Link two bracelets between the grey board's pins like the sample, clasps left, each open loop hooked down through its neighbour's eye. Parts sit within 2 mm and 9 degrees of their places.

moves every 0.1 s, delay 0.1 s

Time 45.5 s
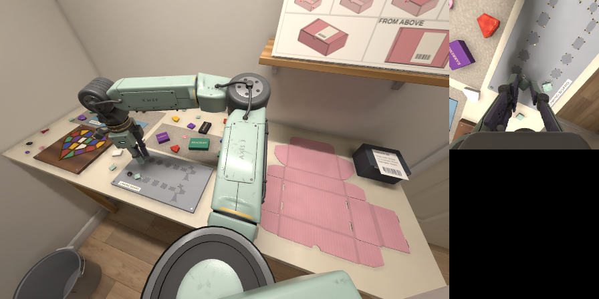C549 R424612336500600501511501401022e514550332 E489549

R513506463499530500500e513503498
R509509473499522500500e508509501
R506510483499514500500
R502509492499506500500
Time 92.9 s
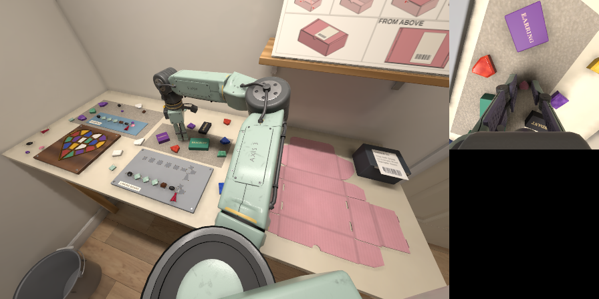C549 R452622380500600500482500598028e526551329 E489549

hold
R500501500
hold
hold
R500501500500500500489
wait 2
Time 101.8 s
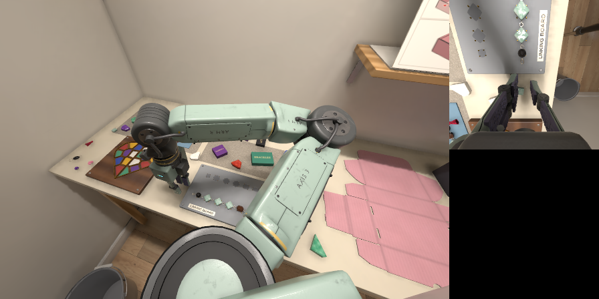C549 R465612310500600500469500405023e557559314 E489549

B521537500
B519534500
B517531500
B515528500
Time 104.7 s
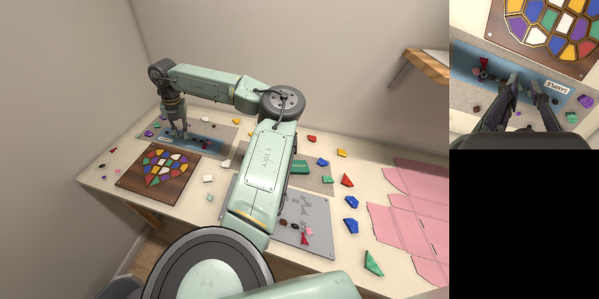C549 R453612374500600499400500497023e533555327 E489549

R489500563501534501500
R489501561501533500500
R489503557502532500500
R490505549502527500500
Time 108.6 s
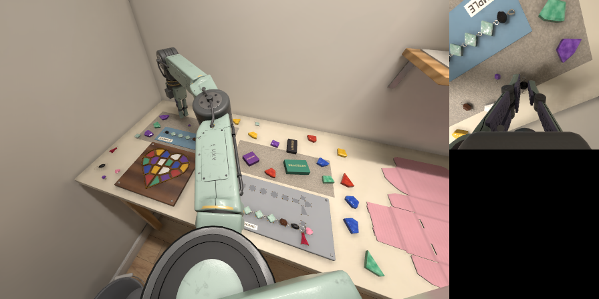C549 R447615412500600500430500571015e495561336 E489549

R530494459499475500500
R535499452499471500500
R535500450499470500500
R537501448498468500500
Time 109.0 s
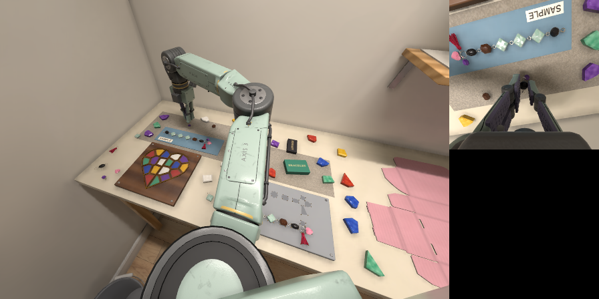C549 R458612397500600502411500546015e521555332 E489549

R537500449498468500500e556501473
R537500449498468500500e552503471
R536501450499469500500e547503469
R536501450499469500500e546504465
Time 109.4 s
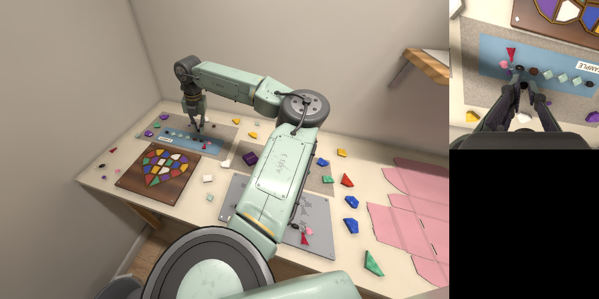C549 R474612376500600502400500502015e546554320 E489549

R537501449499468500500e543507463
R536500449498468499500e540508461
R537501449498468499500
R537501449499469500500
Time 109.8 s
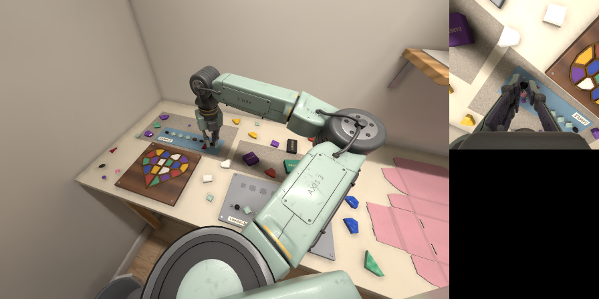C549 R489612356500600502409501459014e564556305 E489549

R536500449499469500500
R537500448499468499500
R535501451498469499500
R533504455498472500500
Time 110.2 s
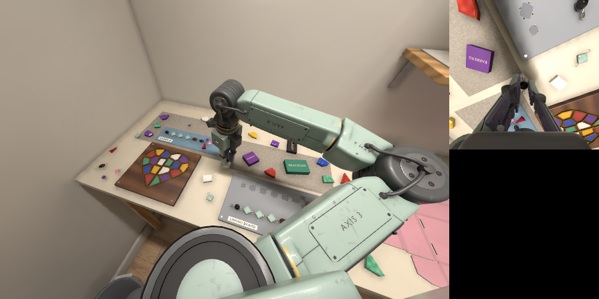C549 R504612335500600502435501424014e579561284 E489549

R529507461499475500500e516505445
R520509472499482500500e509498458
R512510482499489499500e505502475
R506509492499495500500e503509489
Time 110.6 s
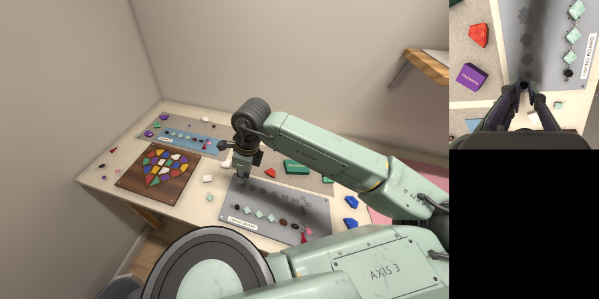C549 R516614319500600501465501406014e586565263 E489549

R503507497e501506496
hold
hold
hold
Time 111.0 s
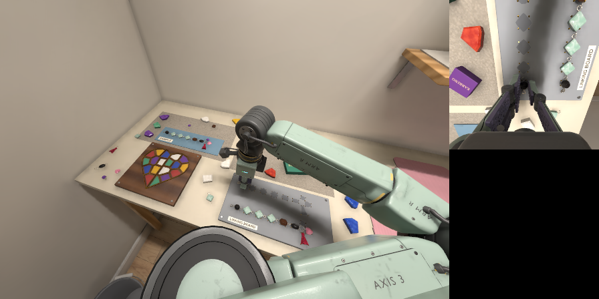C549 R518617317500600500469500405014e587567260 E489549

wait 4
R499501501
R499502501
R499503500
R500504500
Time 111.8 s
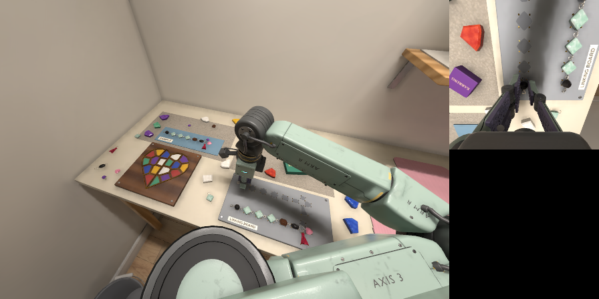C549 R517618317500600500469500405014e587568261 E489549

R500504500
R500503500
hold
hold
R500501500500500500519
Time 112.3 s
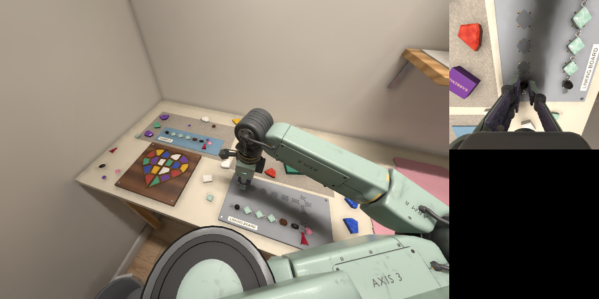C549 R517619317500600500469500405014e587568261 E489549

hold
hold
hold
hold
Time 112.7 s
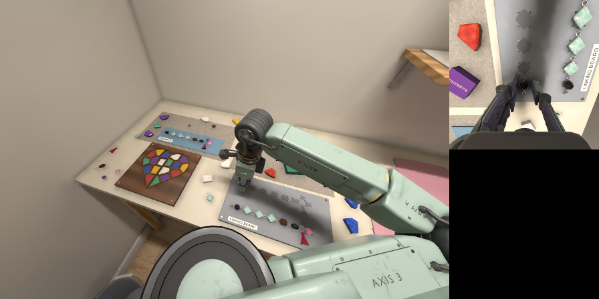C549 R517619317500600500469500405032e587568261 E489549

hold
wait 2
R500497500
R500493500
R499489500
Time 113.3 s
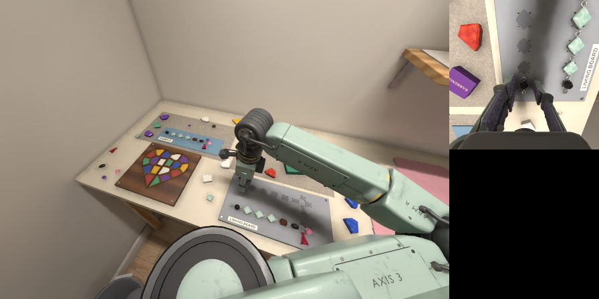C549 R517619317500600500469500405034e587568261 E489549

R497487502
R489487506500503500500
R479489512500505500500
R465493519500508500500
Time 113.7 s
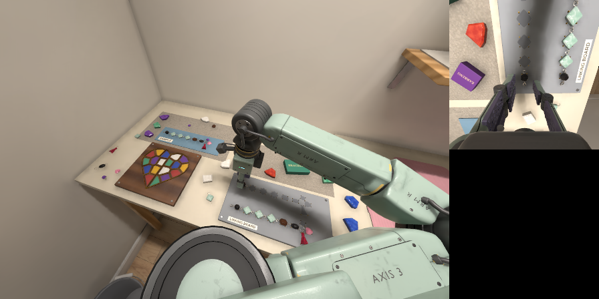C549 R514613319500600500466500406034e586565263 E489549

R455497525500510500500
R449500528500511500500
R446500530500512500500
R444500530501512500500
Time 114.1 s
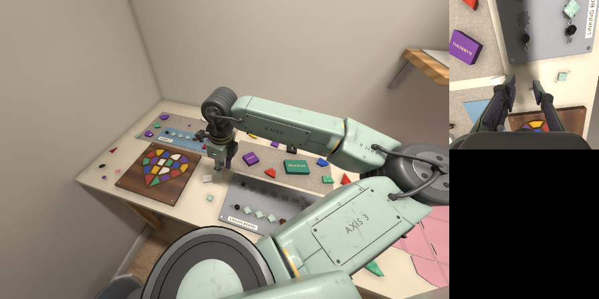C549 R495612329500600500454500411034e578557285 E489549

R444500531501512501500
R444500531501513501500
R445500531501513501500
R445500530501512501500
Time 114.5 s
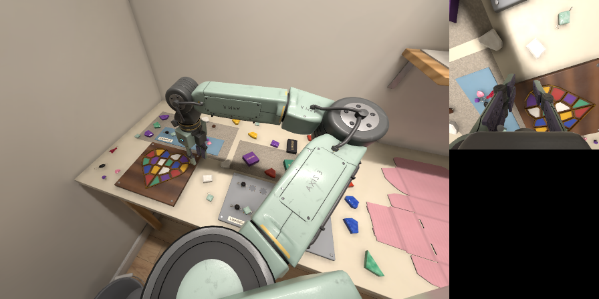C549 R472612341501600500438500421034e559551308 E489549

R445500531501512501500
R445500531501512500500
R445500531501513500500
R445500531501513501500
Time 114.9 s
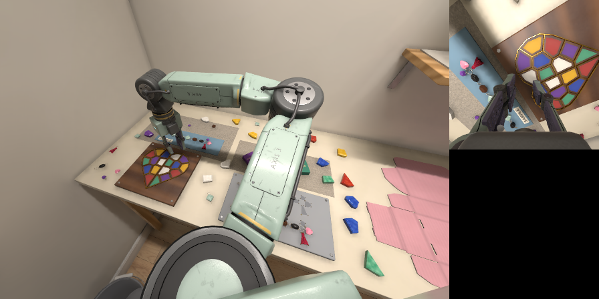C549 R449612353501600500426500433034e538548323 E489549

R445500531501513501500
R445500531501512501500
R444500531501512501500
R446501531501512500500
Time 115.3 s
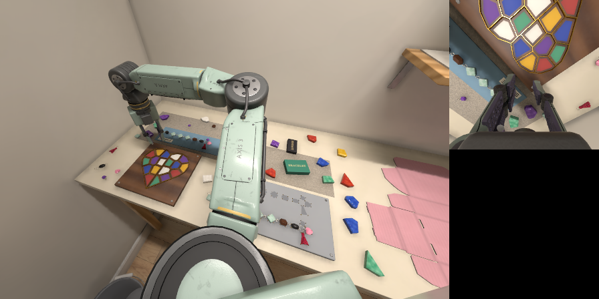C549 R426612366500600500415500447034e513550332 E489549

R447501531501512500500
R450504529501512501500
R457507525501510501500
R469510519501507500500
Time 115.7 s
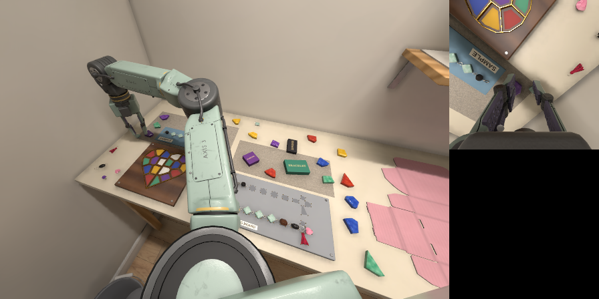C549 R405612377500600499407500463034e487554334 E489549

R482511512501504500500
R492510506
R498507503
hold
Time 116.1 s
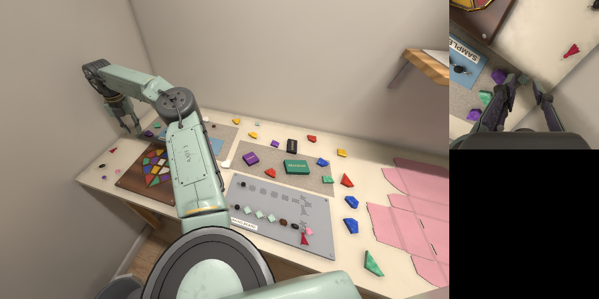C549 R397616381500600500406500467034e473558332 E489549

hold
hold
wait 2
R501503500
R501505500
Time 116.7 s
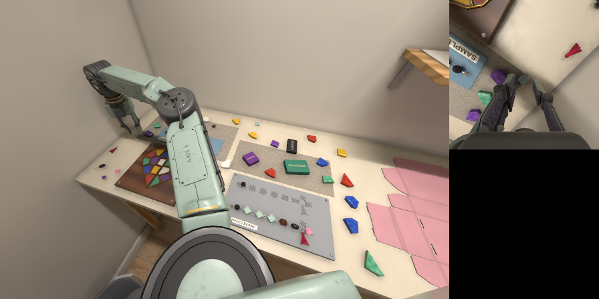C549 R397617381500600500406500467034e473559332 E489549

R501508500
R500510499
R500511499500499500500
R500509500
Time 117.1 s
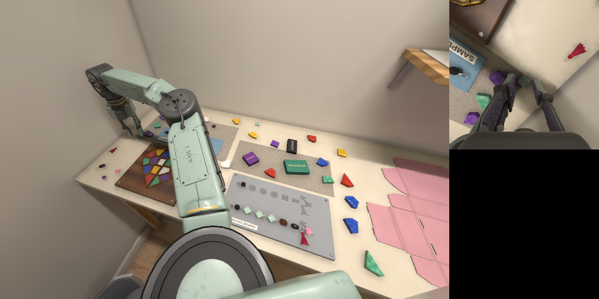C549 R398620381500600500406500467034e474560332 E489549

R500506500
R500503500
hold
hold
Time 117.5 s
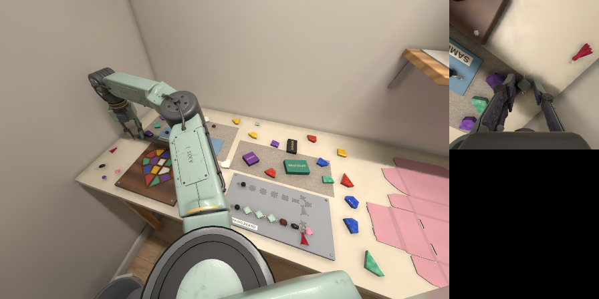C549 R398622381500600500406500466034e474561333 E489549

R499500500500500500485
hold
hold
hold
hold
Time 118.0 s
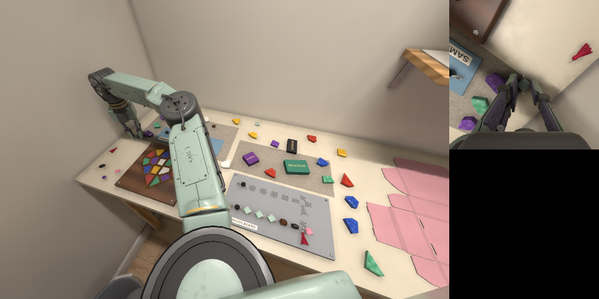C549 R398623381500600500406500466023e474561333 E489549

hold
hold
R500496500
R501491500
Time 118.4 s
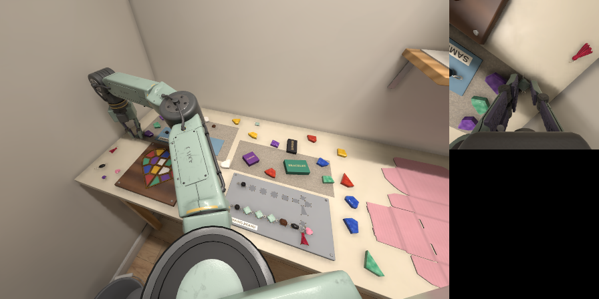C549 R398623381500600500406500466022e474561333 E489549

R501484499500501500500
R503481498500502500500
R511481494500505500500
R521483489500510500500
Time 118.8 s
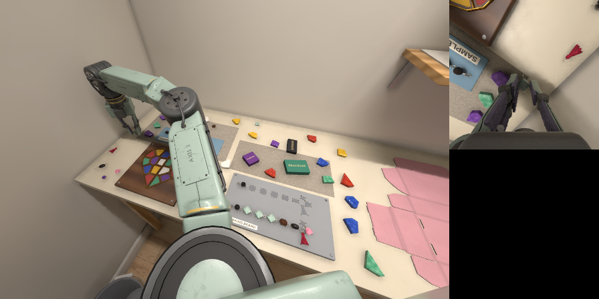C549 R399616380500600500405500468022e475558332 E489549

R534488483500517500500
R545494477499522500500
R552499473499526500500
R553500472499527500500
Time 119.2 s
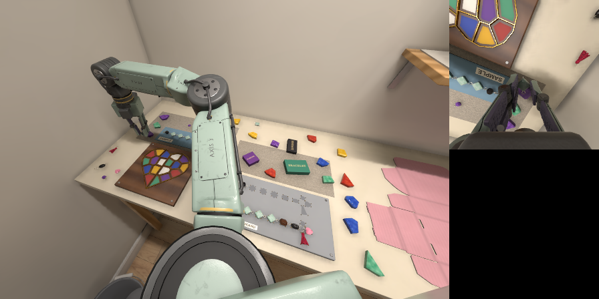C549 R413612373500600501400500493022e492551333 E489549

R554501471499528500500e561491490
R555500471499528500500e560501489
R554501471498527500500e557501485
R553501472498527500500e556506483
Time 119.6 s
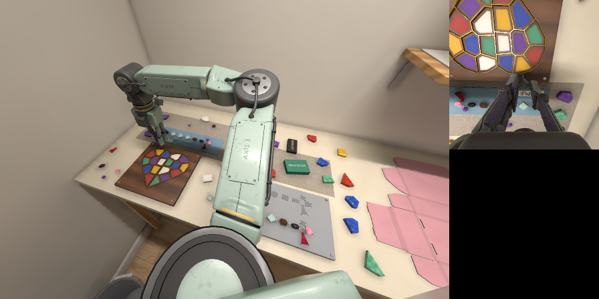C549 R436612361499600502405499532022e518547330 E489549

R553500472499527500500e554506479
R554500472499527499500e551499473
R555500471499527499500
R554500471499528500500e550500464
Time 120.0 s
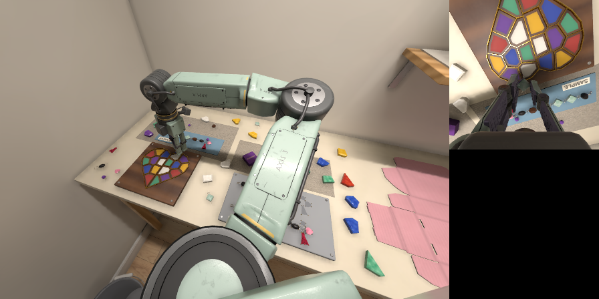C549 R458612350500600501424499565022e541548321 E489549

R553500472499527500500e549511464
R554501472499527500500e547509458
R554501471499528500500e542502451
R555500471499528500500
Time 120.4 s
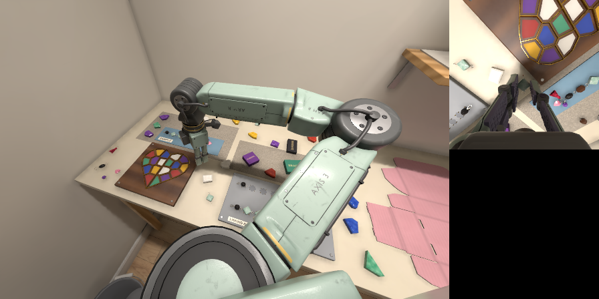C549 R480612338499600501454499589022e562550305 E489549

R554500472499528499500
R554500472499527499500
R554500471499527500500
R554501471499527500500e523505429
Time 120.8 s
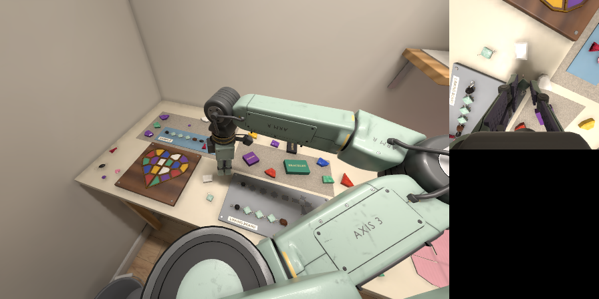C549 R503612326500600501492499600022e577548281 E489549

R548504475499525500500e515507437
R542507478499521499500e509507446
R530509485500515499500
R518510491500509500500
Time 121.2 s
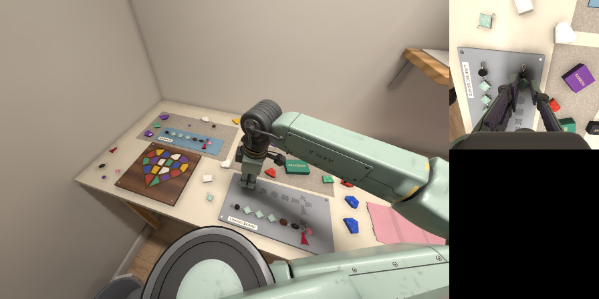C549 R522614317500600500525500597022e584551253 E489549

R508509496499504500500
R503507499
hold
R500501500
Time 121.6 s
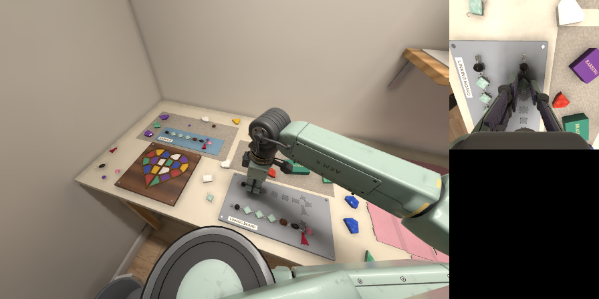C549 R525617315500600500530500595022e585553248 E489549

hold
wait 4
R500501501501502500500
R500502501
R500504500500502500500
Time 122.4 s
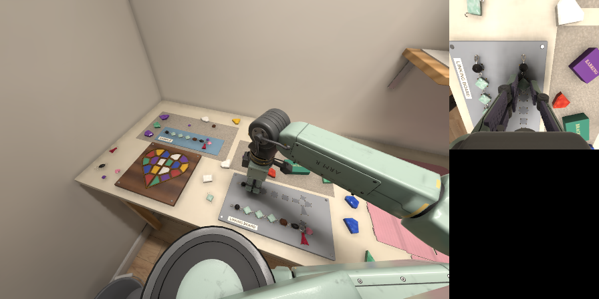C549 R525618315500600501532499595022e585553247 E489549

R500504500
R500504501
R500503501
R500502500
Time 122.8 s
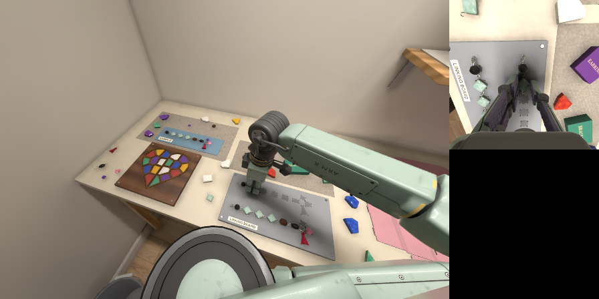C549 R525619315500600500533500594022e585553248 E489549

hold
hold
R500501500500500500512
hold
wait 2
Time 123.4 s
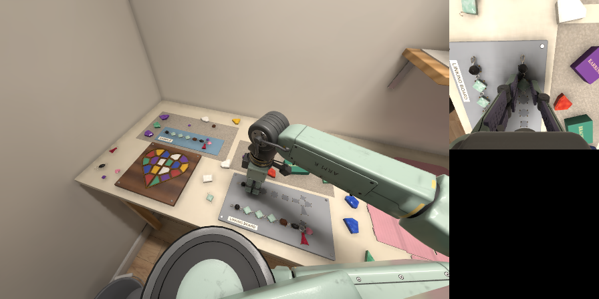C549 R525619315500600500533500594027e585553248 E489549

hold
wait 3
R500497500
R500493500
R500489501
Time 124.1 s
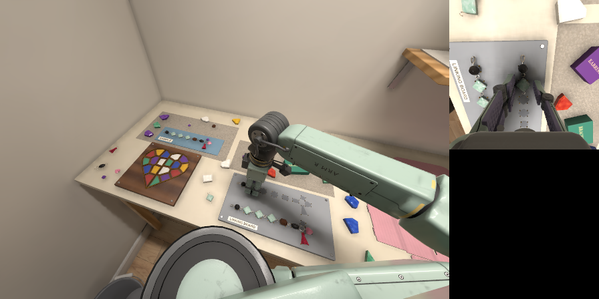C549 R525619315500600500533500594035e585553248 E489549

R500486503500501500500
R502486512500503500500
R505488522500505500500
R507493537500509500500
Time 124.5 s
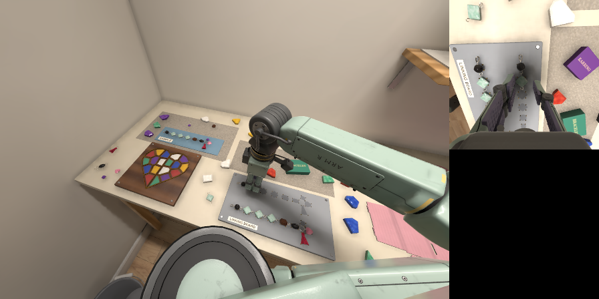C549 R525614317500600501535500594035e585550249 E489549

R509497547500512500500
R510499554500513500500e494498541
R511500557501513500500e492501543
R511501558501514500500e490501543
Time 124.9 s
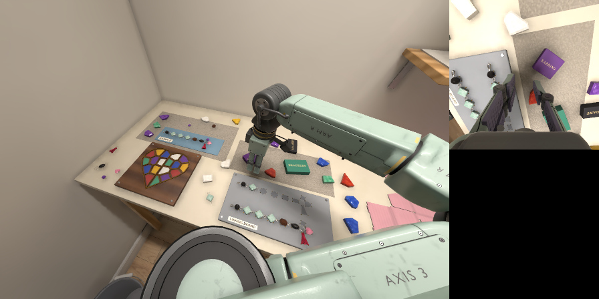C549 R529612335500600500548500587035e582548263 E489549

R511500557501514499500e488500542
R512500559501514499500e485502544
R512500558501514500500e484504541
R512500559501515500500e481506542
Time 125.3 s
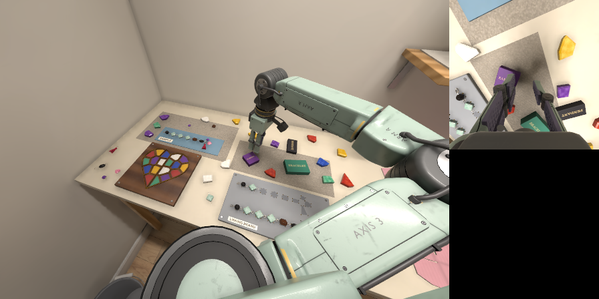C549 R533612359500600500565500576035e577549281 E489549

R511500559501515499500
R511500558501514499500
R511500558501514500500
R510503552501513500500
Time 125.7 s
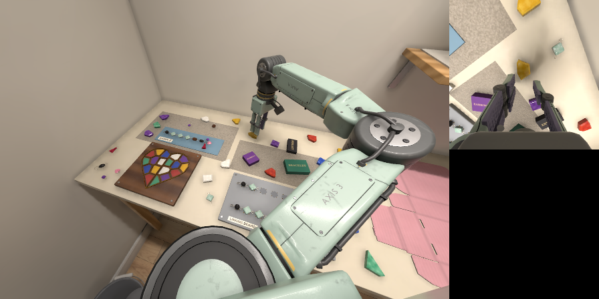C549 R537611384500600499579501561035e567551299 E489549

R509507546501511499500
R506510533502508499500
R504510521502505499500
R503508510
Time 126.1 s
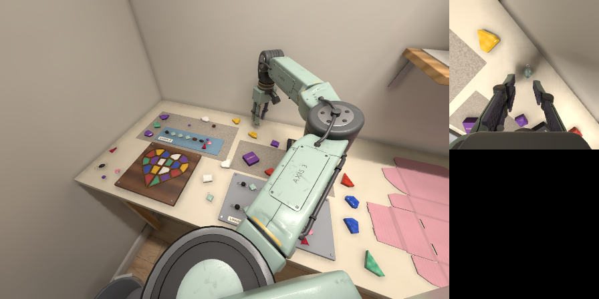C549 R541614402499600499588501548035e556556313 E489549

R501507504
hold
hold
hold
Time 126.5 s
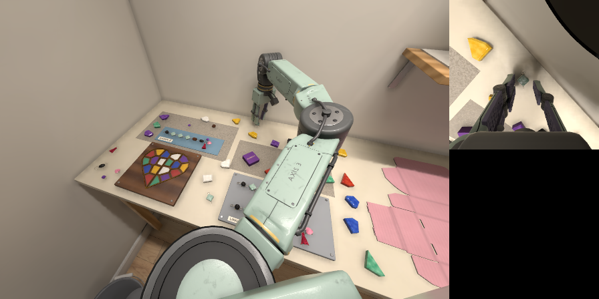C549 R541617405500600500589500546035e554558315 E489549

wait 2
R500502500
R499505500499499500500
R499508500
R499510500
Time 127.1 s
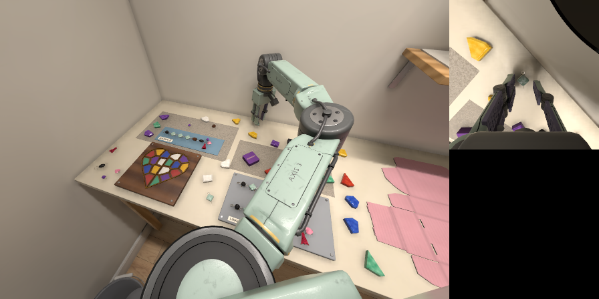C549 R541617405500600500588500547035e554558315 E489549

R500510500
R500509500
R500506500
R500503500
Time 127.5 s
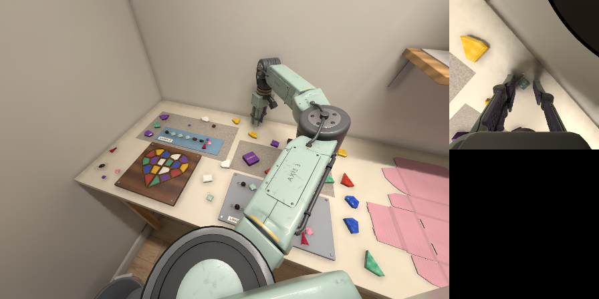C549 R541621405500600500588500547035e554560316 E489549

R500501500
hold
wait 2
R500500500500500500485
hold
